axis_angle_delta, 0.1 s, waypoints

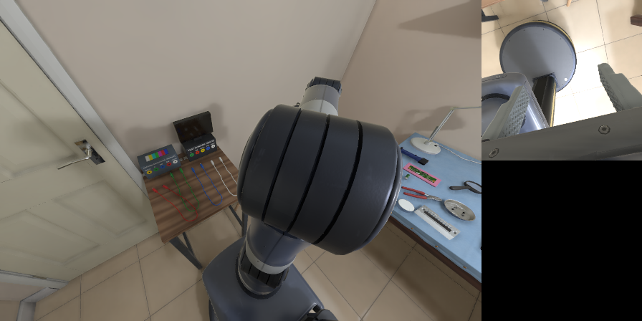R 225 -262 344, 2 0 -100, -1 -100 0, 80. Base. Camera 6 110 743, 57 -37 -73, -54 -84 0

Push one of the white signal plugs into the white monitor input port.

position: 6.9 1.5 -5.0; rotation: 0.06 0.91 0.41 1.3; gripper: 3.1
base: 0.0 0.0 0.0
